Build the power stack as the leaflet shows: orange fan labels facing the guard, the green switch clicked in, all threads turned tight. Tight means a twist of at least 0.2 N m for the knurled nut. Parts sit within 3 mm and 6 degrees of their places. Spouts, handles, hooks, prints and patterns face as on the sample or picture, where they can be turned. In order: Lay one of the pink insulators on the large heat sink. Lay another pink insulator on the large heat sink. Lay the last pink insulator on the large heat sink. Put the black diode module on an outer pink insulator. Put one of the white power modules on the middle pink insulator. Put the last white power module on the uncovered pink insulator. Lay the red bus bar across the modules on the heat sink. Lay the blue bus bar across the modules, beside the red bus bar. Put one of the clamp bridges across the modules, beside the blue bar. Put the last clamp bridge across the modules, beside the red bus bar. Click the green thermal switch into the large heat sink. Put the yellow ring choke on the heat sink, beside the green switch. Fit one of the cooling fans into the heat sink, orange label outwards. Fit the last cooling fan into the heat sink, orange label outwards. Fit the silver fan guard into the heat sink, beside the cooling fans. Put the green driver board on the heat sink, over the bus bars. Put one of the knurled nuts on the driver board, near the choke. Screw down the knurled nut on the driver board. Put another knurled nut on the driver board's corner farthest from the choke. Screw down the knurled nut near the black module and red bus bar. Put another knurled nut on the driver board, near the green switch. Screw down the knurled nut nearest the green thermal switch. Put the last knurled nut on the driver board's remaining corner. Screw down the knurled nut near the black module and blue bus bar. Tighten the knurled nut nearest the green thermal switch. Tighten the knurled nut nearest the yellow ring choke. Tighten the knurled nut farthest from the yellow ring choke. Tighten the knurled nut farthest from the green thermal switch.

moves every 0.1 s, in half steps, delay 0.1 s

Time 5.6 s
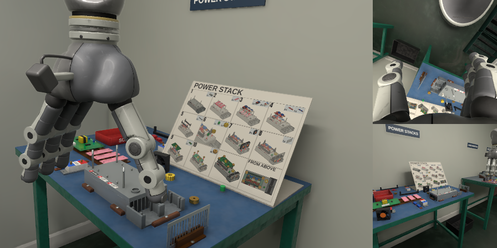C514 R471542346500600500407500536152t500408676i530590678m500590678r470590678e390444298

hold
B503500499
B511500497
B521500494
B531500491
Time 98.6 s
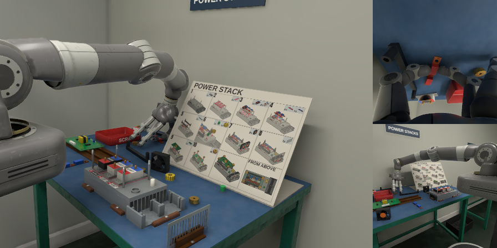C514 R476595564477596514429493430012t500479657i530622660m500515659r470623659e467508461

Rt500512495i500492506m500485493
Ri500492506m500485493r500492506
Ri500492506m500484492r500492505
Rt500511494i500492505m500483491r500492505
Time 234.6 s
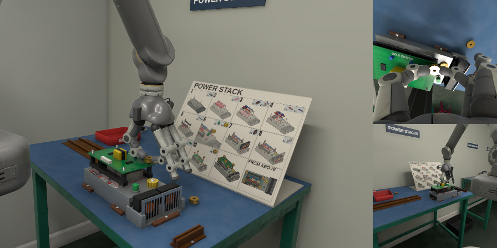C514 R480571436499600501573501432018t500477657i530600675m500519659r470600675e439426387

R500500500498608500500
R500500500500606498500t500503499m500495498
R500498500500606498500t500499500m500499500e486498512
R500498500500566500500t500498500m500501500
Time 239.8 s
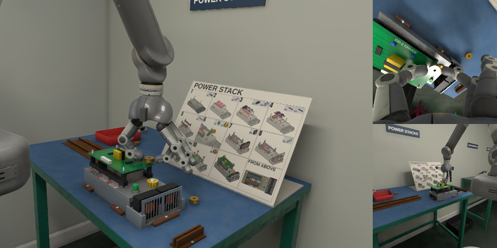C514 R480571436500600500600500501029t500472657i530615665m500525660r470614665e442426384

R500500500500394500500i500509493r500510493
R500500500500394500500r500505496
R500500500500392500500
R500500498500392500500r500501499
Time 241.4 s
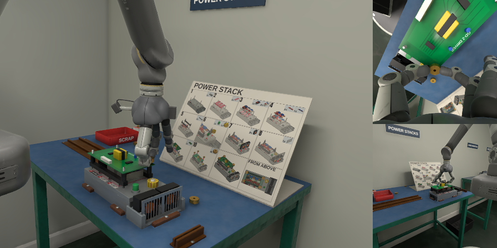C514 R480571436500600499538501593019t500477657i530613666m500519659r470611668e449428378

R500500500502608500500i500492505r500492505
R500498500500606500500i500492505r500492505
R500500500500606500500i500492505
R500500500500608500500i500492505r500496502
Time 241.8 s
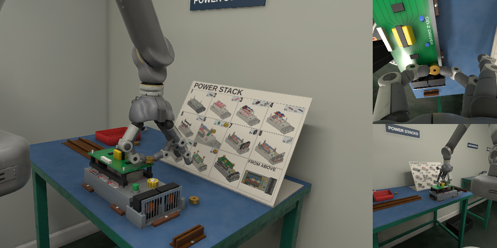C514 R480571436500600500594500534019t500477657i530604672m500519659r470602674e444427382

R500500500500608500500e484496516
R500500500500606500500
R500500500500606500500i500499500r500498501
R500500500500608498500
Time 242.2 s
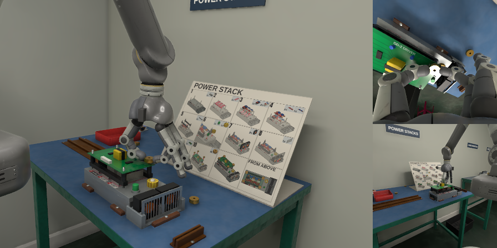C514 R480571436499600500588501452019t500477657i530598675m500519659r470599675e440426386

R500500500498606498500
R500500500500606500500i500498501r500498500e490498514
R500500500500608500500t500504498i500498501m500493497r500499500
R500498500500608500500t500501500i500499500m500499500r500501500
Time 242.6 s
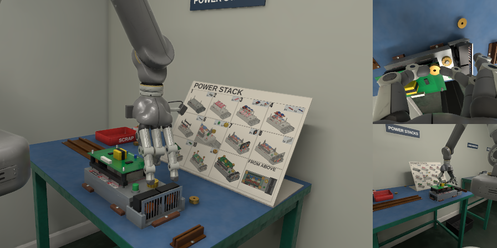C514 R479571436500600500523500403019t500477657i530597676m500519659r470597675e437425390

R502500502500580500500t500499500i500501500m500501500
R502500500500496500500t500497500m500502500r500501500
R500500500500420500500t500496500m500502499
R500500500500394500500
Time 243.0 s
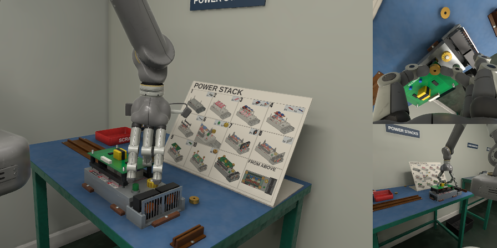C514 R480571436500600500519501402024t500475657i530598675m500522660r470599675e436425390

R500500500500392500500t500498500m500501499e518502480
R500500500500392500500i500509495m500502500r500509495
R500500498500392500500i500517489r500514491
R500500500500392500500t500500501i500518488r500515491
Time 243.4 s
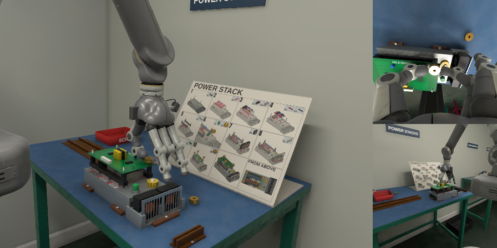C514 R480571436500600500586500449027t500473657i530606671m500524659r470606671e440426387

R500500500500392500500i500516488m500501501r500514490e520504478
R500500500500394500500i500511491r500513490
R500500498500394500500i500508494r500509492
R498500500500392500500r500506495
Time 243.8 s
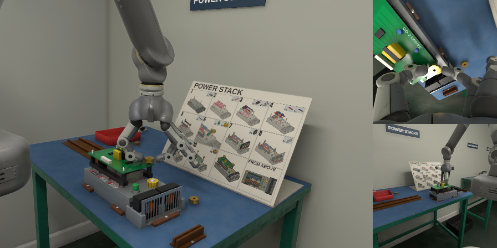C514 R480571436500600500595500530028t500473658i530622659m500525660r470622660e444427382

R500500500500394500500i500502498
R500500500500394502500e524508476
R500500500500394502500
R502500500500392500500t500508500m500491500
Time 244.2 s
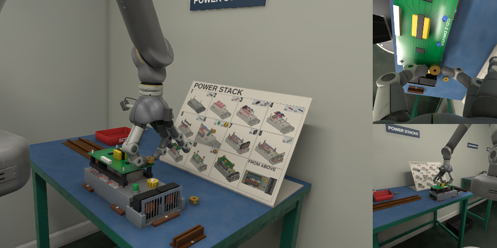C514 R480571436500600500541500591028t500473658i530624657m500525660r470625657e449428378

R500500500500392500500t500501499m500498499
R498500500500416500500t500502500m500498500e522508478
R500500500500458500500t500500499m500497499
Rt500503498i500497503m500492497r500498502
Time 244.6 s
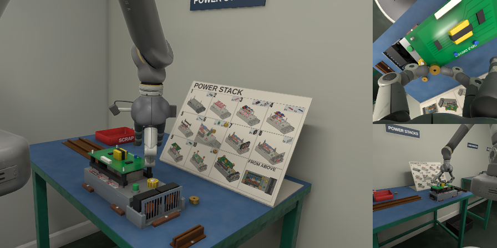C514 R480571436500600500482500598023t500476658i530624657m500522660r470624657e453430374

Rt500506497i500494505m500488495r500493506
Rt500504498i500492506m500492496r500491508
R500500498500522500500t500502499i500492506m500496498r500491507
R500500498500566500500i500492506r500492506
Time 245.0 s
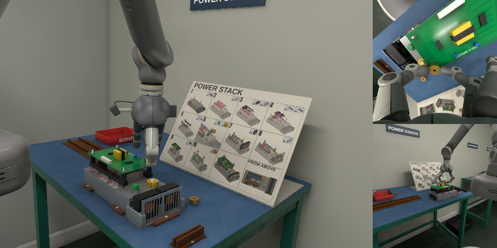C514 R480571436500600500488500599020t500476657i530617663m500520660r470616665e452430374

R500500498500598500500t500503499i500492505m500494498r500494504
R500500500500606500500i500492505m500492497
R500500500500608500500t500504498i500492505m500491496r500500499
R500500500500608500500t500505498i500493504m500490496
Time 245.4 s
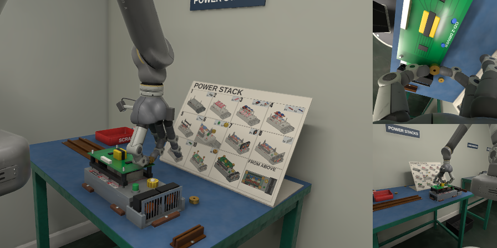C514 R480571436500600500563500578019t500477657i530607669m500519659r470605672e447428380

R500500498500606500500i500493504m500490495r500503498e482494516
R500500498500606500500i500493504
R500500498500608500500t500507497i500494503m500489495
R500500500500608498500i500494503
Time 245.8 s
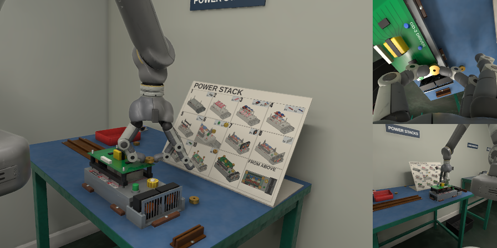C514 R480571436499600500600501505018t500477657i530599674m500519659r470604673e443426384

R498498500500608498500e484496514
R500498500500606500500
R500500500500606500500
R500500500500608500500
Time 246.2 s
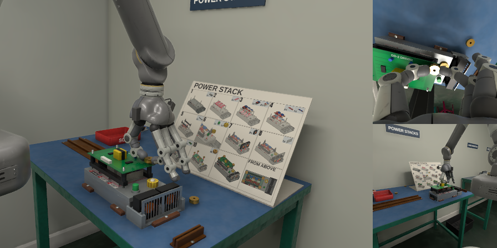C514 R480571436500600500570500429018t500477657i530596676m500519660r470604673e439426388

R500500500500608500500t500506498i500499501m500490496r500504497
R500500500500606500500t500503499m500495498r500502499
R500500500500606498500t500499500i500501500m500500501r500501500
R500500500500548498500t500498500i500500499m500502500
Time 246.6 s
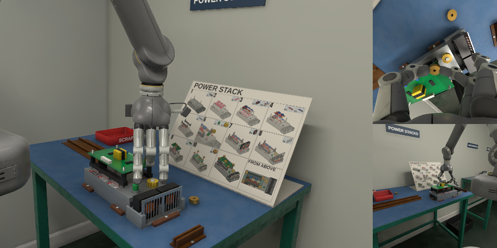C514 R479571436500600500494500400019t500477657i530595676m500520660r470604673e435425392

R500500500500458500500t500497500m500503500e510502490
R502500500498406500500t500496500m500503499r500499500
R502500500500392500500i500504498m500503500r500501499
R498500502500392500500m500502500r500501500
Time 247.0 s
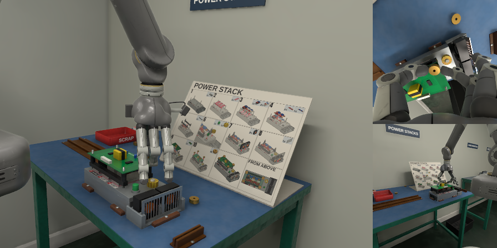C514 R480571436500600500547500412026t500473657i530596675m500523660r470603673e438425389

R500500500500394500500i500514493r500509495
R500500500500392500500t500500501i500518490m500501500r500515490e522504478
R500500500500392502500i500515491r500515489
R500500498500394502500i500515490r500512490
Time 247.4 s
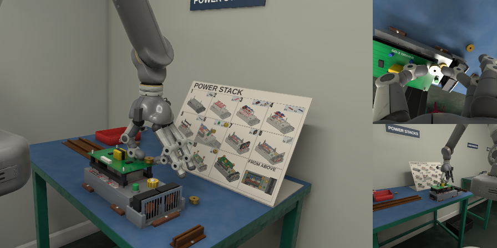C514 R480571436500600500597500476029t500472658i530613666m500524660r470616664e442426385

R500500500500394500500i500510492r500507494
R498500500500394500500i500508494r500504496
R500500500500392500500r500503497
R500500500500392500500i500505496e522506476
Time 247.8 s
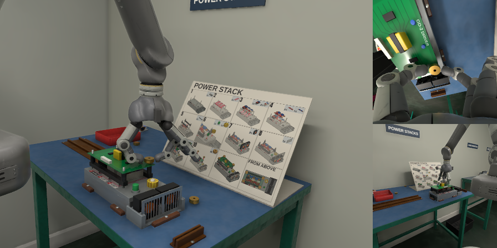C514 R480571436500600500583500556029t500473658i530621660m500525660r470623658e445427381

R500500500500394500500
R500500498500394500500t500504500i500502498m500497500
R500500500500394500500t500507500m500493500
R500500500500396502500t500502499i500498501m500496499r500499501
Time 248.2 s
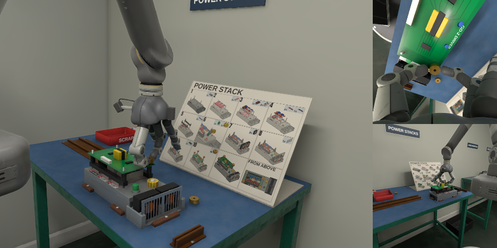C514 R479571436501600500513500599023t500475658i530625657m500522660r470625657e450428376

R502500500500430502500t500504500i500500499m500496500r500500501
R502500500500474500500t500500499i500499500m500497498r500499501
Rt500503498i500497503m500492496r500493506
Rt500506496i500495504m500488494r500492507
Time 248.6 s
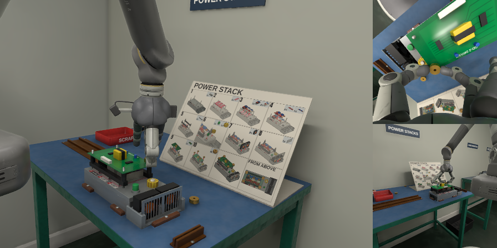C514 R480571436500600500481500598021t500476658i530623658m500521660r470621661e452429375

R500500500500504500500i500492506r500492506
R500500498500538500500t500506497i500492506m500489495r500494504e494498504
R500500498500582500500i500492506m500489495r500494504
R500498500500604500500t500506498i500492505r500492505
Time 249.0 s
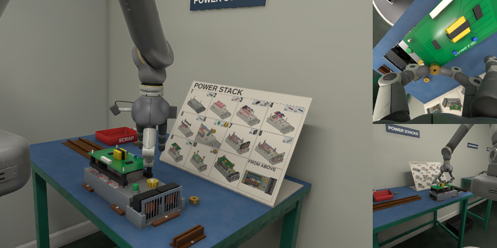C514 R480571436500600500513500599019t500477657i530614665m500520659r470611668e451429376

R500498500500610500500i500492505r500492505
R498500500500608500500i500492505r500493504e482492518
R500500500500606500500i500494504r500494503
R500498500500606500500i500494504r500495502
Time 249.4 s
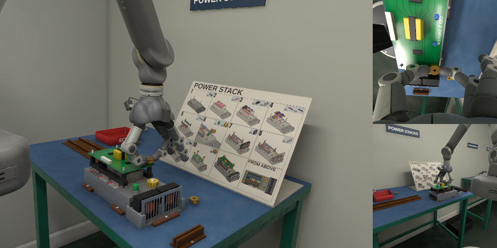C514 R480571436500600500583500556018t500477657i530605671m500519659r470603673e446427381

R500498500500606500500i500493504r500495502
R500500500500608500500i500493504r500495502
R500500500500608500500i500493503r500495502
R500500500500608498500e484496514
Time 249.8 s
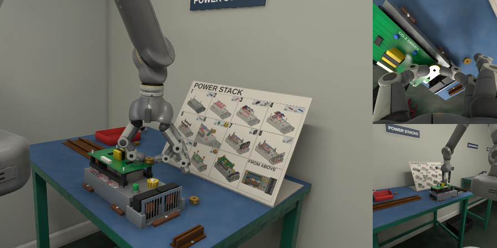C514 R480571436499600500597501475018t500477657i530597675m500519659r470596675e441426386

R500500502498606500500
R500500502500606500500
R500500502500608500500
R500498500500608500500t500504498m500492497
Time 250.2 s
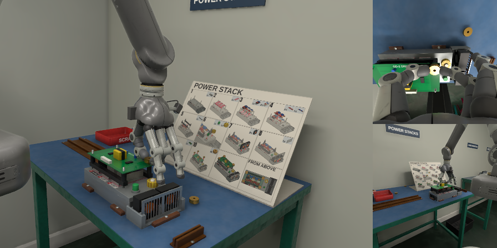C514 R479571436499600500546501411018t500477657i530594676m500519660r470594676e438426389

R502500500500606500500t500501499m500497499
R502500500498592500500t500499500m500501500
R502498500498514500500t500498500m500502500e500500500
R500500500500430500500t500496500m500503500
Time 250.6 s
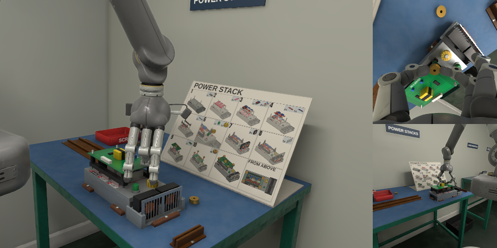C514 R480571436500600500496500400022t500476658i530594676m500521660r470594676e436425392

R500500500500396500500m500502499
R498500500500392500500t500497500i500502499m500503499r500502499
R500500500500392500500i500507497m500502500r500507497
R500500498500392500500i500518490r500516491e520502478
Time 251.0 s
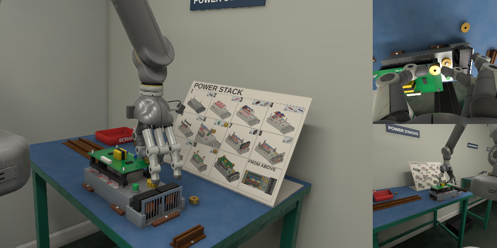C514 R480571436500600500571500429028t500473657i530596675m500524659r470597675e439426388

R500500500500394500500i500520489r500517490
R500500500500394500500i500519487r500516490
R500500500500392502500i500512491r500512491
R500500500500392502500t500501500i500509493r500510493
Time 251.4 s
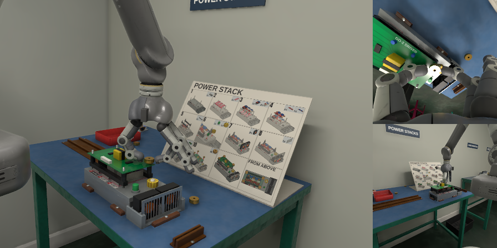C514 R479571436500600499600500505029t500472657i530618662m500524660r470616664e443426384

R500500500502394500500r500508494
R500500500500394500500i500503498r500505496e522506474
R500500500500394500500r500502498
R502500500500394500500
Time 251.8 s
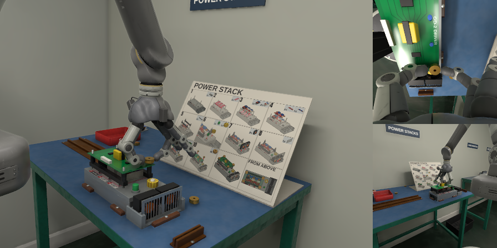C514 R480571436500600500563500578028t500473657i530624658m500524660r470624658e447428379

R500500500500392500500t500506500m500494500
R498500500500392500500t500501500i500501499m500499500
R500500498500408502500
R502500500500450500500t500503500m500495500
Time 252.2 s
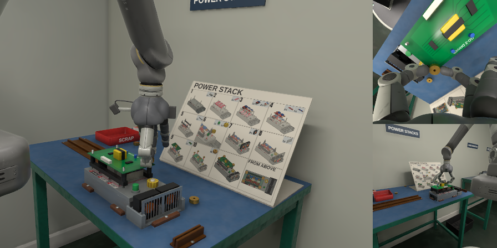C514 R480571436500600500488500599024t500475657i530623658m500523660r470624657e452429375

R500500500500486500500m500499500
R498500500m500501500
Rt500501499i500501499m500497498r500499501
R500500500500516500500t500503498i500498502m500491496r500494505
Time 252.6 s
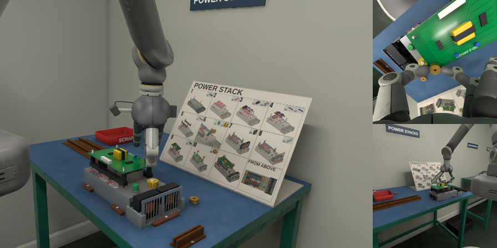C514 R480571436500600500482500598022t500477658i530623659m500523660r470624657e452430374

R498500500500556500500t500505497i500494505m500487494r500493506e494496510
R498500500500592500500i500491507r500492506
R500500500500606500500t500506497i500491507m500489495r500492506
R500500500500608500500t500506498i500494505r500492506
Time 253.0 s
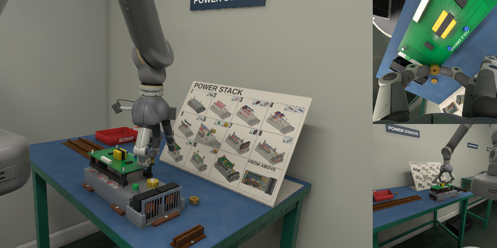C514 R479571436500600500541500591019t500478657i530612668m500520659r470615664e449428378

R500500500500608500500i500497502r500492505
R500500500500608500500r500492505e482496516
R500500500500608500500i500498501r500492505
R500500500500606500500i500497502r500492505
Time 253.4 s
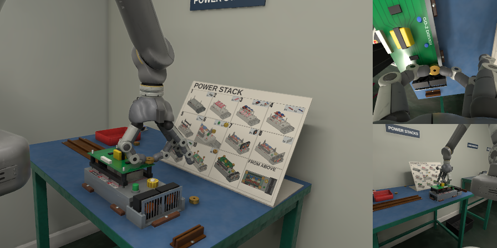C514 R480571436500600500596500529018t500478657i530608670m500519659r470606671e445427382

R500500500500606500500i500497502r500492505
R500500500500608500500i500497502r500493503
R500500500500608500500
R500500500498606500500e486498514
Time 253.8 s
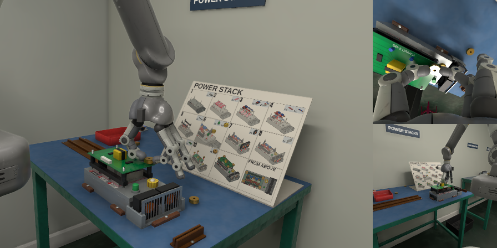C514 R480571436499600500586501448018t500478657i530605672m500519659r470597675e440426387

R500500500498606500500r500498501
R500500500500606498500
R500500500500608498500t500503499m500494498r500499500
R500500500500608500500t500501500m500499500r500501499
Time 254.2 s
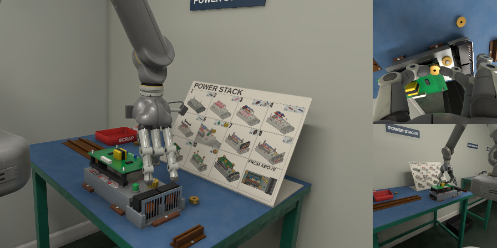C514 R479571436500600500519500402018t500478657i530605672m500520659r470595676e436426390

R502500500500564500500t500498500m500501500
R500500500500476500500t500497500m500502500
R500500500500414500500t500496500m500503500e518500484
R500500500500394500500
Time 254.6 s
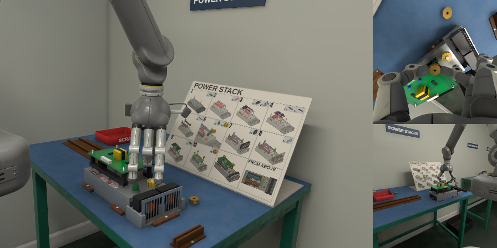C514 R479571436500600500523500403024t500475657i530605672m500523660r470596675e437425390

R502500500500390500500m500502499
R500500500500392500500i500507495r500510495
R500500500500394500500i500511493m500501500r500515492
R500500498500392500500i500511492r500521487
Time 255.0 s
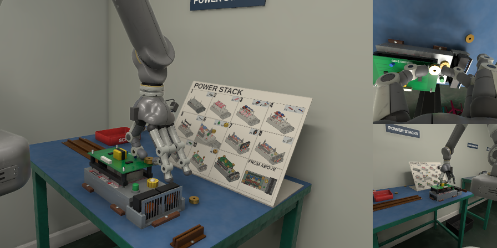C514 R480571436500600500588500452028t500473657i530610669m500524659r470604671e440426387

R500500500500392500500i500512491r500518488e520504478
R498500500500392500500i500510492
R500500500500394500500i500508493r500507494
R500500500500394500500
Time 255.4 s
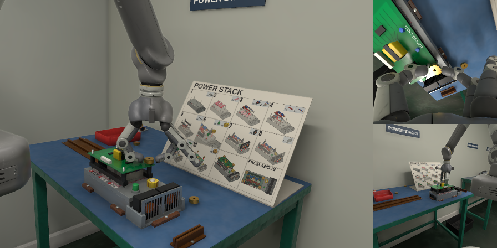C514 R480571436500600500594500534028t500473657i530623659m500525660r470622659e444427383

R500500500500394500500r500502498
R500500500500394502500i500504496e526508474
R500500500500392502500t500502500i500503497m500499500
R502500500500392500500t500510500m500490500
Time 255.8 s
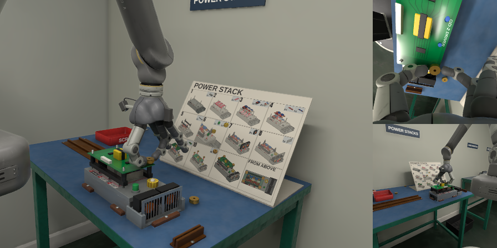C514 R480571436500600500537500593028t500473657i530621660m500525660r470624657e449428378

R500500500500394500500t500501500m500498499
R500500500500422500500t500502500m500498500
R500500500500468500500t500500499m500497498
Rt500503498i500501499m500492497r500494505
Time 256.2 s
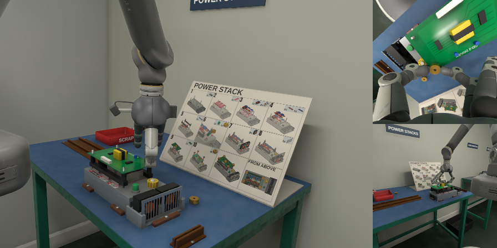C514 R480571436500600500482500598022t500476658i530620661m500521660r470624657e452430375

Rt500506497i500497503m500488495r500493506
Ri500493505r500492506
R500500498500528500500t500507497i500492506m500489495r500492506
R500500498500572500500i500492505r500492506e488494510
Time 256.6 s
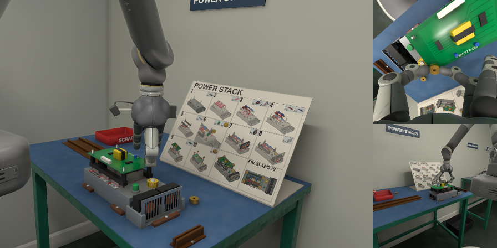C514 R480571436500600500491500600019t500477657i530614666m500519659r470616664e452429375

R500500500500598500500i500492505r500492505
R500500500500602500500i500492505r500492505
R500500500500602500500i500492505r500492505
R500500500500604500500i500493504r500492505
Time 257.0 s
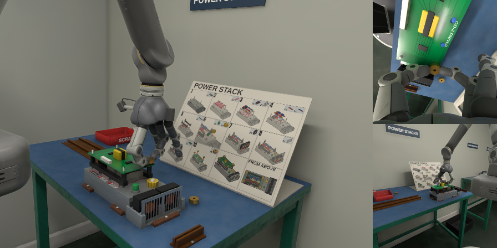C514 R480571436500600500563501577018t500478657i530604672m500519659r470606670e448428380

R500500500500604500500r500492505
R500500500500602498500r500493504e484494514
R500500500500602498500t500503499i500501500m500495498r500499500
R500500500500602500500t500499500i500502499m500499500r500505497
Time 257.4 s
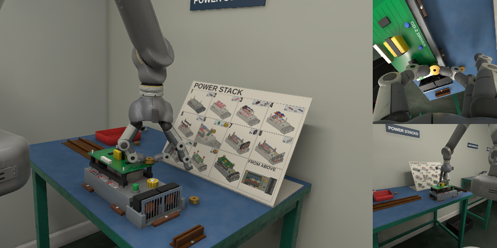C514 R480571436500600500600500507018t500477657i530600674m500519659r470598675e443426384

R500500500500574500500t500498500m500502500
R500500500500532500500t500497500m500503500r500504498
Rt500497500m500503500
hold
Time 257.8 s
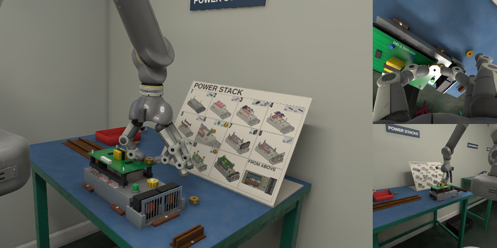C514 R480571436500600500596500473025t500474657i530602673m500523660r470604672e442426386

Ri500506496m500502500r500506496
Ri500514491r500513492
Ri500515490r500515490
R500494500i500515489m500501500r500513490
R500486500t500499501i500510492
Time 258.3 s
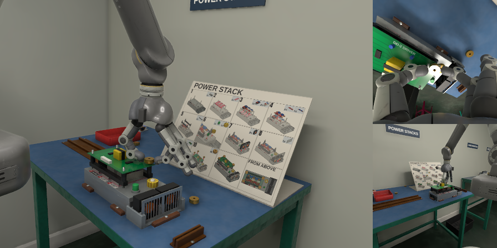C514 R480571436500600500596500474027t500473657i530615665m500524660r470618663e441426385

R502476500500498500500t500496501i500507494m500504500r500505496
R504468500500494500500
R510474498500482500500r500505496
R518488496500466500500i500501499r500505496
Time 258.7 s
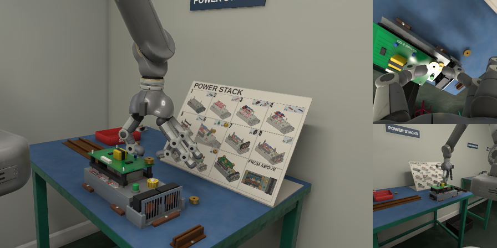C514 R480565436500600500598500478033t500470658i530624658m500527660r470621660e438424383

R530498497500450500500r500503497
R536500495500440500500
R536500493500436500500r500502498
R538500493500432500500r500504496e534512483
